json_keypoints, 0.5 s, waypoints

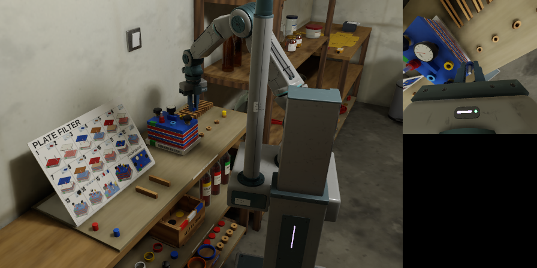R 330 449 163, 0 0 -100, 69 -72 0, 17. Base. Camera -1087 78 833, 85 20 -48, 23 -97 0
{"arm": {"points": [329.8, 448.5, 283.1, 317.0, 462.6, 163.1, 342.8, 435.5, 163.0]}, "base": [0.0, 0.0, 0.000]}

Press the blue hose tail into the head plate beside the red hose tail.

{"arm": {"points": [229.2, 501.1, 298.8, 222.1, 508.9, 178.8, 235.9, 494.4, 178.7]}}
